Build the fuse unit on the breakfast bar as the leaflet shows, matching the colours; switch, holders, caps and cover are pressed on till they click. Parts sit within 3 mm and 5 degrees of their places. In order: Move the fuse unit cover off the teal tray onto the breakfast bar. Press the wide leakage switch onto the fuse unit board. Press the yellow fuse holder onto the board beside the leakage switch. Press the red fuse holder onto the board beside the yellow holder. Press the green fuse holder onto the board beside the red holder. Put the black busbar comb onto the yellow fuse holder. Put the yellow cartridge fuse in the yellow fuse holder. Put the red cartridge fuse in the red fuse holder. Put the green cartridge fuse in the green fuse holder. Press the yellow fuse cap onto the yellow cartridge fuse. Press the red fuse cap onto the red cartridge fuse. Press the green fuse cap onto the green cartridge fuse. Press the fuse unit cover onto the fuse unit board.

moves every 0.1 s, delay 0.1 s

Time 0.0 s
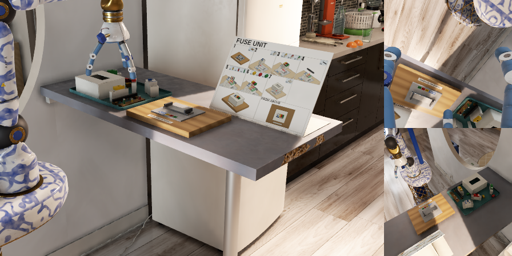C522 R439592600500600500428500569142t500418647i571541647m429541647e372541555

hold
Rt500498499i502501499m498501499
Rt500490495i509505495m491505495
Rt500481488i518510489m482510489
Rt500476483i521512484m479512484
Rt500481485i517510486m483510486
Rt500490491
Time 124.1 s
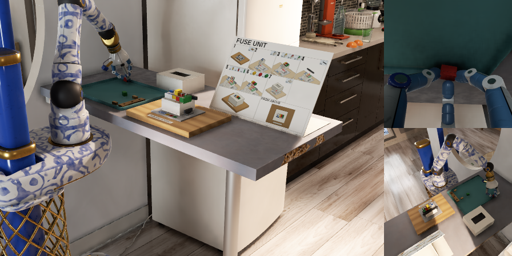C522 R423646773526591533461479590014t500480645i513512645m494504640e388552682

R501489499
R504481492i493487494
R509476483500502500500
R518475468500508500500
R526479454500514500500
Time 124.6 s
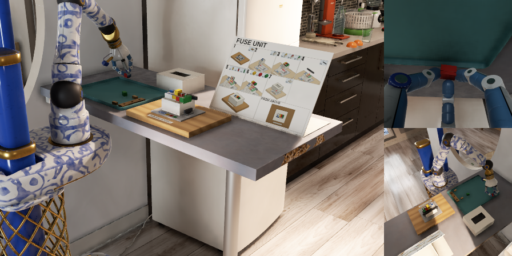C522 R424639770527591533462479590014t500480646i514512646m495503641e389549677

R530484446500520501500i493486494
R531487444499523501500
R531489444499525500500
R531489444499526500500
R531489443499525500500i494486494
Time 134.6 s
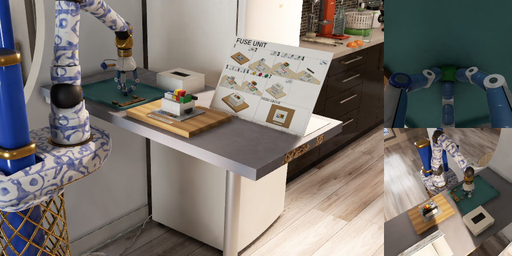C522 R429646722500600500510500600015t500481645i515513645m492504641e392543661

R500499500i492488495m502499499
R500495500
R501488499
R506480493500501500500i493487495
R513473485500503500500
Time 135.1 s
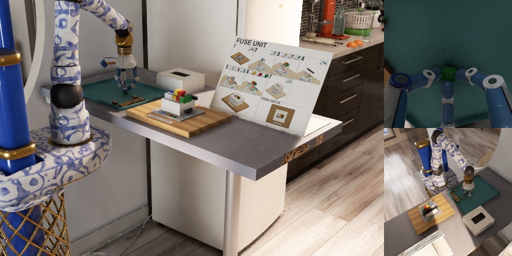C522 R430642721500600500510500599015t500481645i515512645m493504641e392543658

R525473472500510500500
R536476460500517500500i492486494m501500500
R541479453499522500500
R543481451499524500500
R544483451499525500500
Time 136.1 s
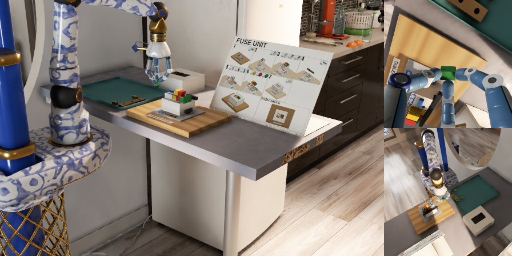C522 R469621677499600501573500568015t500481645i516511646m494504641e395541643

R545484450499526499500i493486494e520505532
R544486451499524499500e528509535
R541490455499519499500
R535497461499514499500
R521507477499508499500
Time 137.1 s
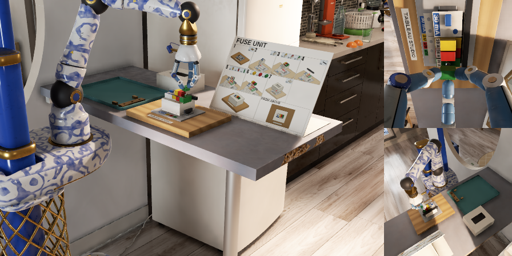C522 R495618648499600500595500530015t500480646i517510646m494504641e414548661

R499502501
R499505501500499499500
R499506501
R499506501500499499500
R499505501
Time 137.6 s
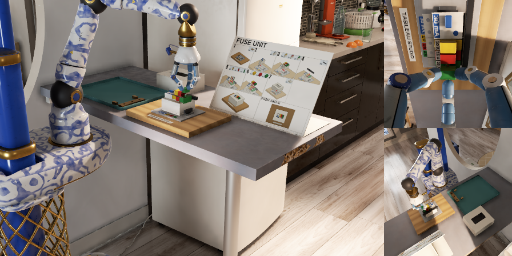C522 R494620648501600500595499531015t500480646i517510646m494504641e413547660

R500503500
R500503500
R500504500
R500503500
R500503500
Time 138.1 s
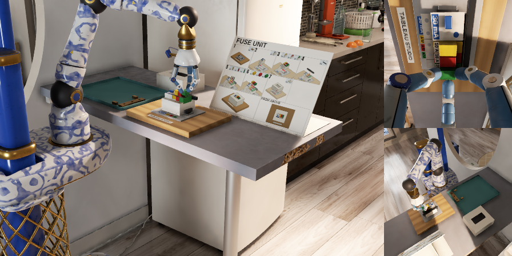C522 R494622649501600500595499531015t500480646i517510646m494504641e413547660

R500503500
R500503500
hold
hold
hold
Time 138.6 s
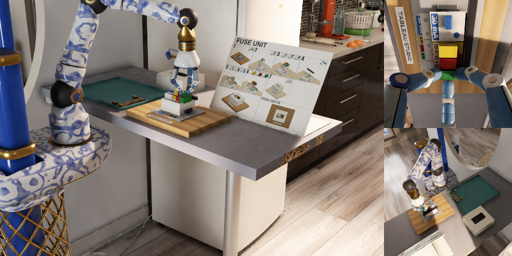C522 R494623648501600500595499531015t500480646i517510646m494504641e414547661

R500502500500499500500
R500505500500498500500
R500506500
R500507500
R500507500
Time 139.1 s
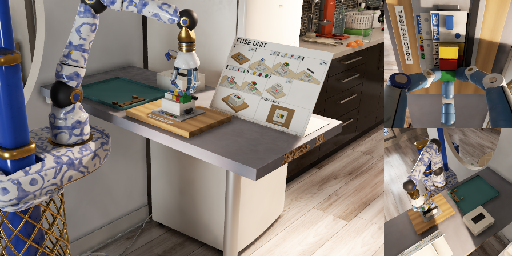C522 R494624648501600501594499533015t500480645i517510645m494504641e414547661

hold
R500506500
R500505500
R500502500
R500499500
R500497500t499509497i493486495m502499499
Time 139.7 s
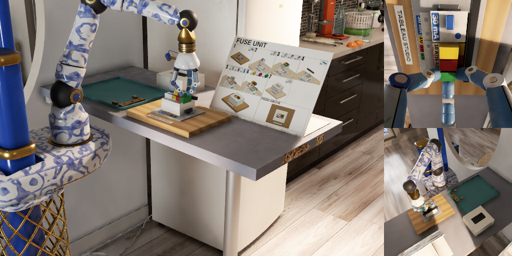C522 R494625648501600501594499533015t500480645i517510645m494504641e414547661

R500495500
Rt499511496i492487495m501499500
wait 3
Rt500508497i493492496
Rt500503499i498497499
Rt500499500i501500500
Rt500499500i501500500m499501500
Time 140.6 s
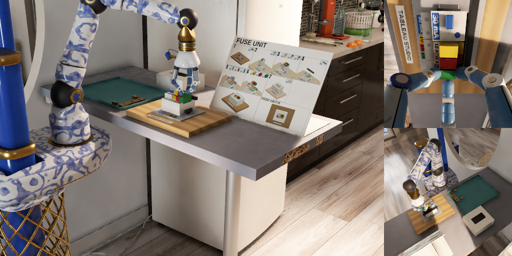C522 R494624648501600500594499533016t500479647i518510647m495503641e413547660

Rt500498499i502500499m498501500
Rt500498499i502501499m497502500
Rt500497500i503501500m496502501
Rt500498500i503501500
R500499500t500498500m491505503
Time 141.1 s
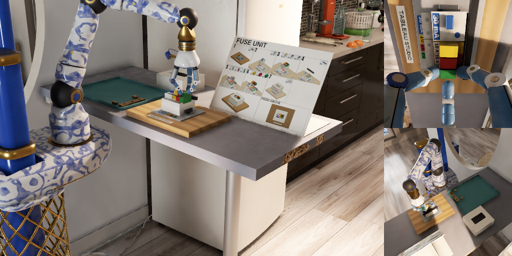C522 R494623648501600500594499533023t500476646i521512646m492505641e413547660

R500493500t500498500i502501500m489506504
R500487502m489506504
R499483513m492505503
R498482528t500497500i502502500m494504502
R496488545t500492500i507504500m491506501
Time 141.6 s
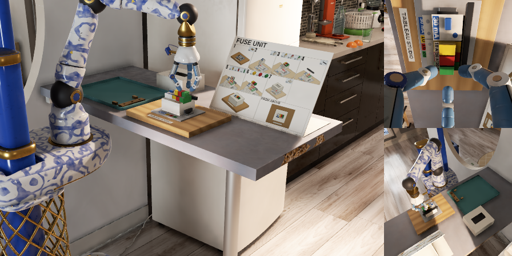C522 R494618650501600500594499533035t500474646i523513647m480512646e412547660

R495497556500501500500t500487500i511507500m487507500e494503518
R495503562t500484500i514508500m484509500
R495506564500501501500t500483500i516509500m483509500
R494507562t500482500i516510500m483510500
R495507562501501500500t500482500i517510500m483510500
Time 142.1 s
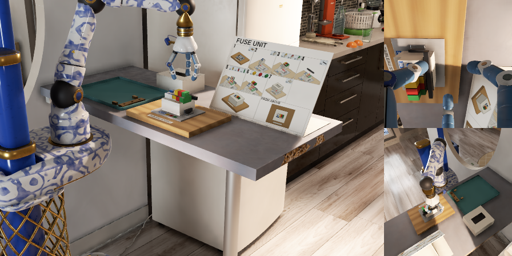C522 R491617679501600500595500532071t500456646i537521647m463522647e410549669

R495507563t500482500i517510500m484510500
R494507563501501500500t500483500i517509500m484509500
R495507563500501500500t500482500i516509500m484509500
R495507563501501500500t500483499i516509498m484509498
R495507563501501500500t500484496i515509494m484509494
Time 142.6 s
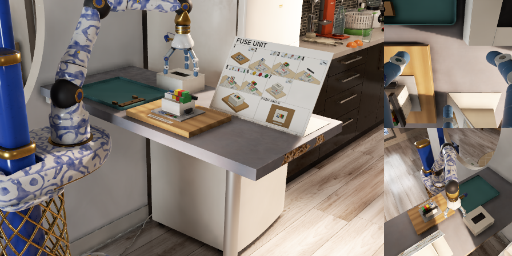C522 R488621716500600499595501530136t500424647i566538647m434538647e413559686

R495507561501501499500t500483492i515509491m485509491
R496507556501501499500t500486492i511507492m488507492
R497505548t500490494
R499503533i503502497
R500502520t500499499
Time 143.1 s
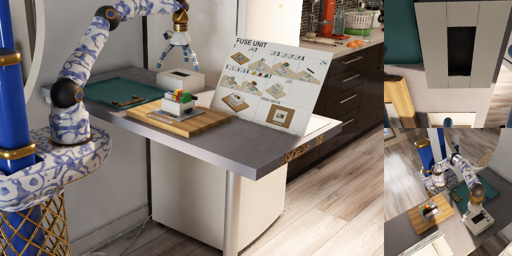C522 R485625745500600499596500529142t500403638i583548638m417548638e419572698

R500501509
Rt500501500
hold
hold
R501504500
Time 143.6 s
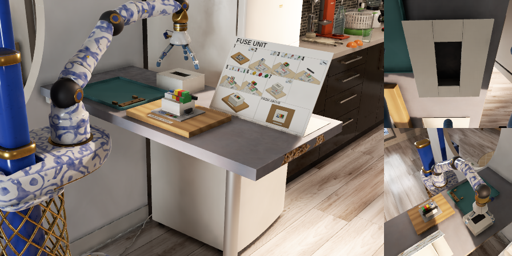C522 R485625748500600500596500529142t500403637i584549637m416549637e420573699

R501509500e497503504
R500518500500499500500
R500524500500498500500
R501523499
R500518499t500504502i499499501m504498503
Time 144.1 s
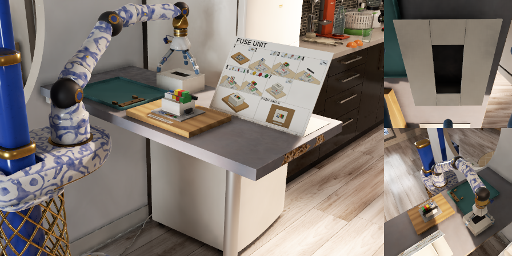C522 R485632749500600500595500530142t500403637i584549637m416549637e419574701

R499512500t500509506i494496505m509495506
R500507500t500512508i491494508m512493509
R501504500t500510507i491495507m511493507
R500501500t500501500i497498502m510494504
Rt500504501i493496503m505497502
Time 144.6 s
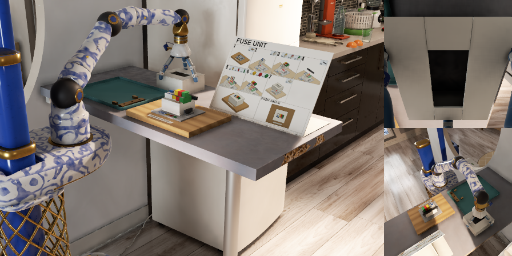C522 R485638748500600500595500530142t500411643i579546642m425543644e418575701

Rt500510503i485490506m512493504
Rt500516505i478487508m518490506
Rt500515505i480487508
R500500500
R500495500i482486507
R500489499t500514505
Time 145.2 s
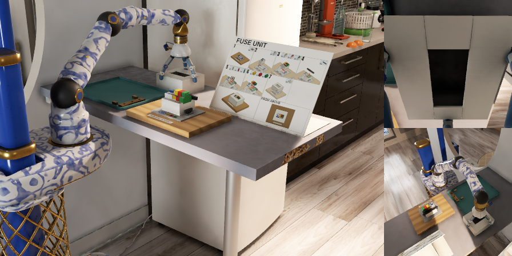C522 R485638748500600500595500530142t500413643i576545642m429541645e418574701

R498478492i483486507m515491505
R496470482
R491467466
R488467451i484485507m514491505
R485469442e473463467
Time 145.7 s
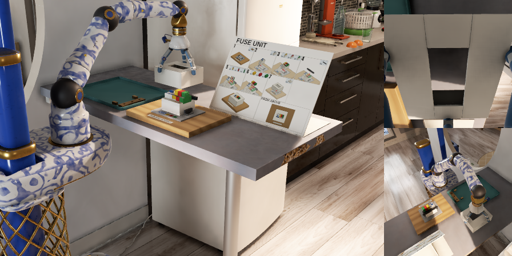C522 R483627741500600501595500530142t500412643i576545642m430541646e414567696

R485472439499500501500
R486474438t501515505i484485507m513491504
R488475437
R491476436
R495479436499500501500t501516506i484485507m511491504
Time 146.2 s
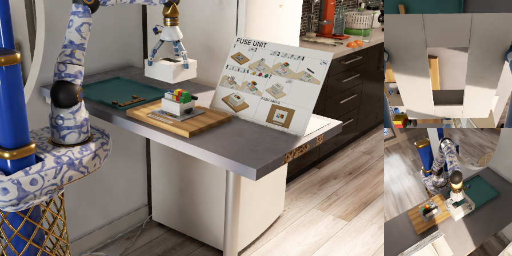C522 R476612710501600501595499530142t500412642i576544642m431540646e402549674

R502482435
R508485434t501516506i485484507
R516490435
R521497437t501516506
R522511443t501517506m510492504
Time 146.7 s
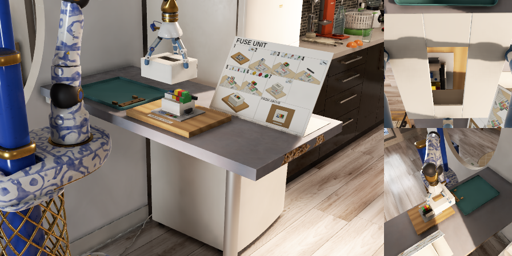C522 R480603672500600501595499530142t500411642i577543642m431540646e400543654

R519526451t501517506e514504511
R512539469t501517506i485484507
R505545488t502517506m509492504
R501536498t502517506m509492503
R500523500t502517506
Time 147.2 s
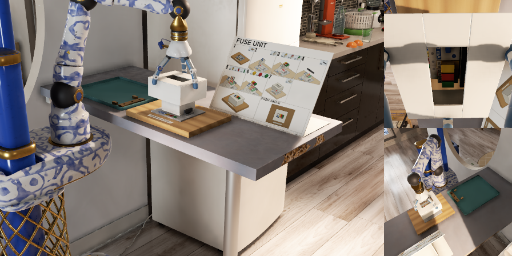C522 R486620655499600500595500530142t500411642i577543642m430540646e406545659

R500510500t502518506
R500503500t502518506i484483507m508492503
Rt502518506
Rt502518506m507493503
Rt502518506
R501503499501499499500t502518506
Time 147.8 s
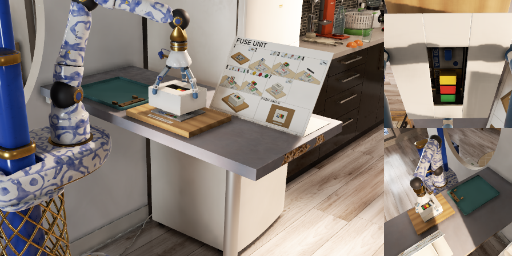C522 R487625655500600500595500530142t500412642i577543642m430540646e406545659

R502507498t502518506i485483507m507493503
R501509498501500499500t502518506m506493503
R500509499t502518506
R500505500t502518506
Rt502518507
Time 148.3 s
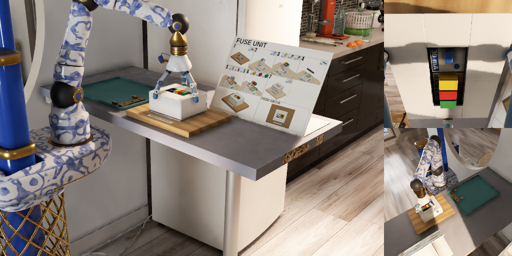C522 R487629655501600501595498530142t500412642i577543642m430540646e407545659

Rt502519507m506494503
Rt502519506
Rt502519506
R500501500t502519506
Rt502518506
R500502500t502518506m506494502
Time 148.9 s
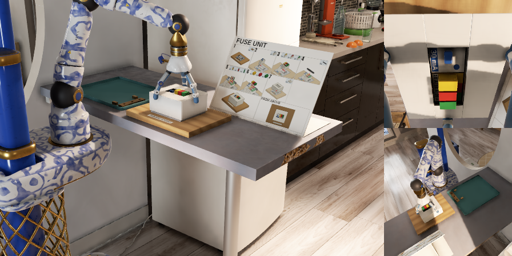C522 R487629655501600501595498530142t500413643i577544642m429540646e407545660

R500503500t502518506
R500503500t502518506
R500503500t502518506
R500504500t502518506i485482507
R500505500t502518506m505494503
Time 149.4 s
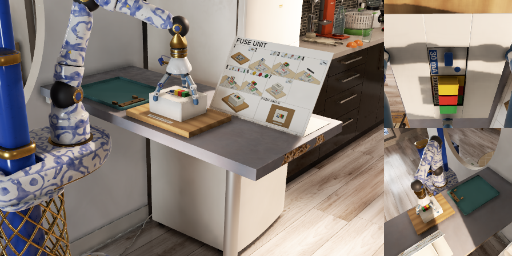C522 R487631655501600501595498530142t500412643i577544642m430540646e408545660

R500507500t502518506
R500509500t502518506
R500509500t502518506
R500509501500500500500t502518506m506496502
R500508501t500514505i478489508m519492505
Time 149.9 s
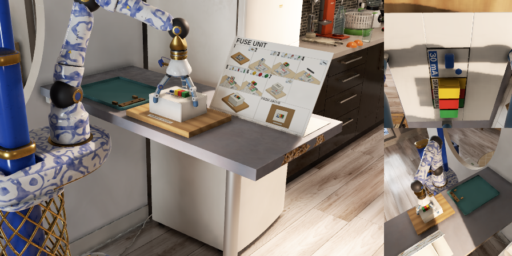C522 R487632655501600502595498530142t500413643i578544641m429539646e409546661

R500507501
R500502501
R500498501
R500496501i482486508
R500494501
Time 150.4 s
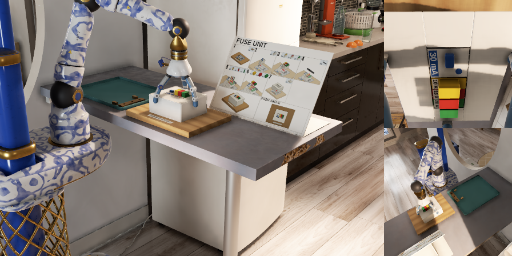C522 R487632655501600502595499530142t500413643i576546642m431538646e408546660

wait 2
Ri483485507m515493504
hold
Rt500510504i488489506m511494504
Rt500503501i496496502m504498501
Rt500499500i501500500m499500500
Rt500499499i501501499m499501500
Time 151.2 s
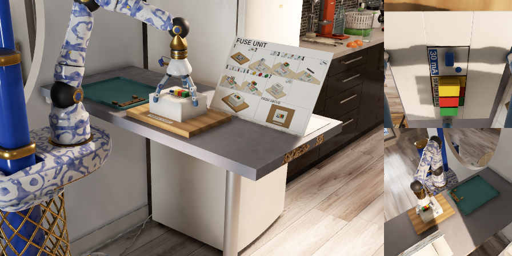C522 R487631654501600502595498530142t500412643i575546642m431538647e408545660

Rt500499499i502501499m499501501
Rt500499498i502501498m499501500
Rt500495497i506502496m495503498
Rt500491493i511505492m486509489
Rt500493496i509504494m486510489
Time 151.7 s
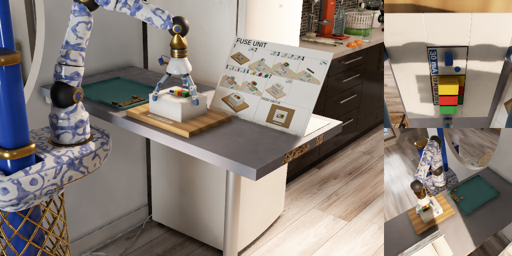C522 R487631655501600502595498530142t500409640i579548640m427540646e408545660

Rt500497498i505502496m492506492
Rt500499500i502500499m497503497
R500496500i500499500m499501499
R500490500i499499501
R500481500
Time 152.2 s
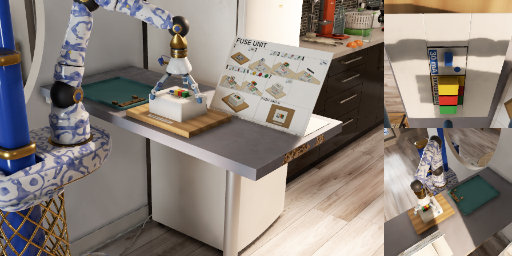C522 R487630655501600502595498530142t500401636i587551634m415549636e407545659

R500474500
R500470500i499499501e495498497
R500471499e497499498
R500478500
R500486500
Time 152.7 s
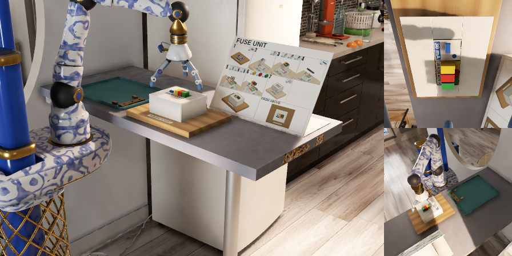C522 R487617655502600501595498530142t500401636i586550635m415549636e405544657

R500493500
hold
hold
hold
hold
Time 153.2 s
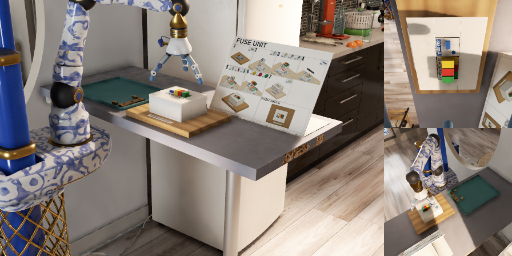C522 R487613655501600501595498530142t500401636i586549636m415549636e405544656

hold
hold
hold
hold
hold
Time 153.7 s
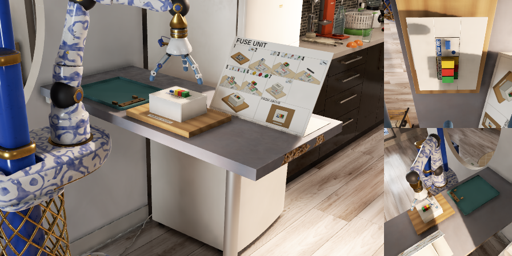C522 R487613655501600501595498530142t500401636i585549636m415549636e405544656

done
